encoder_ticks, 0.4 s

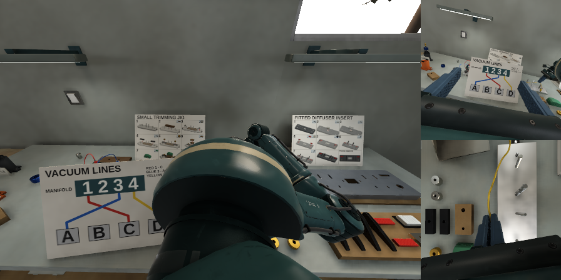R joints -59 14 88 116 88 -101 111, 33 -536 137, 38 15 -91, 37 -93 0, 3. L joints 25 25 7 132 -83 76 -22, 383 111 400, 28 -96 -7, -96 -28 -3, 110. Torso joints 473. Base. Head -79 32. Camera 46 -88 574, 16 -84 -52, -98 -18 0
1381,2210,3048,3363,3048,903,3306,3,2331,2334,2125,3544,1098,2912,1800,110,473,0,0,2048,1144,2406

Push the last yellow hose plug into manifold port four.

1338,2305,3149,3371,3147,844,3416,0,2331,2334,2125,3544,1098,2912,1800,110,473,0,0,2048,1144,2406
